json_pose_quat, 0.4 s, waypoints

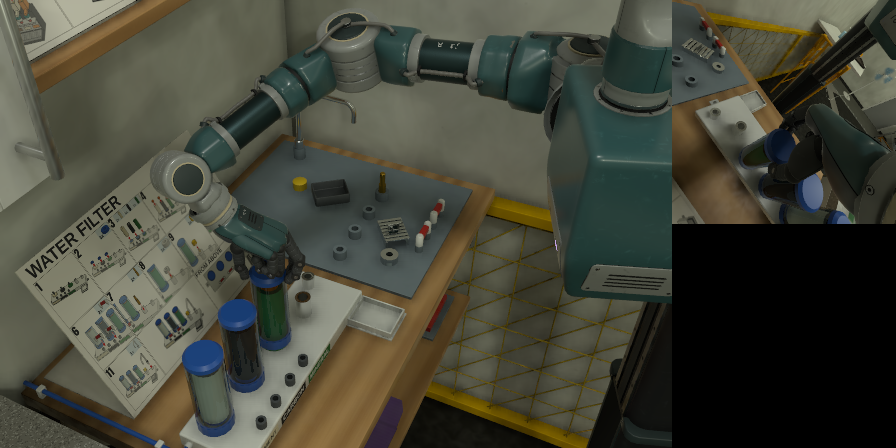R 501 -85 191, 0 1 -100, -100 -9 0, 54, tips 15 12 124, 24 81 125, 7 81 126, -10 40 66, -22 39 59. Base. Camera 282 708 962, 10 -76 -64, -99 -12 -2
{"arm": {"position": [0.501, -0.085, 0.191], "rotation": [0.001, -0.737, 0.676, 0.003], "gripper": 0.054, "thumb": [0.015, 0.012, 0.124], "index": [0.024, 0.081, 0.125], "middle": [0.007, 0.081, 0.126], "ring": [-0.010, 0.040, 0.066], "little": [-0.022, 0.039, 0.059]}, "base": [0.000, 0.000, 0.000]}

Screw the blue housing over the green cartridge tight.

{"arm": {"position": [0.502, -0.085, 0.190], "rotation": [0.001, -0.619, 0.785, 0.004], "gripper": 0.036, "thumb": [0.017, 0.033, 0.122], "index": [0.023, 0.071, 0.124], "middle": [0.006, 0.071, 0.123], "ring": [-0.010, 0.040, 0.063], "little": [-0.021, 0.039, 0.056]}}
